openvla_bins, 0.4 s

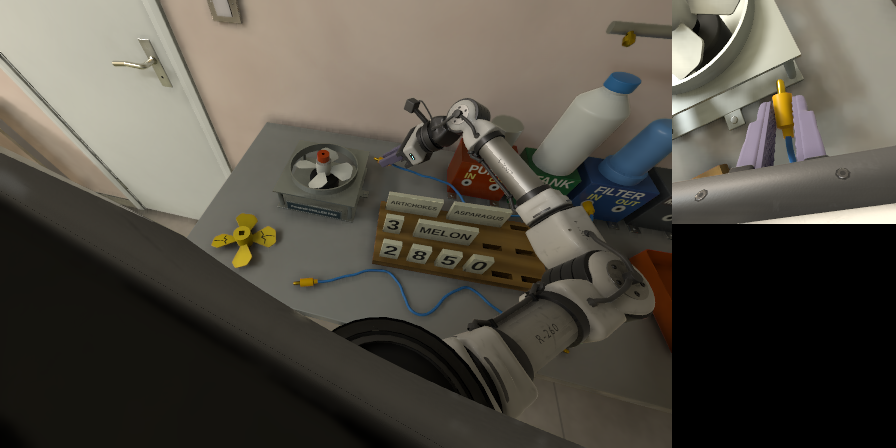R 136 -174 713, -60 18 78, 46 -72 52, 17. Base. Camera 558, 0 -58 -81

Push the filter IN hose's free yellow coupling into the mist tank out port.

136 82 74 128 152 161 1 128 128 128
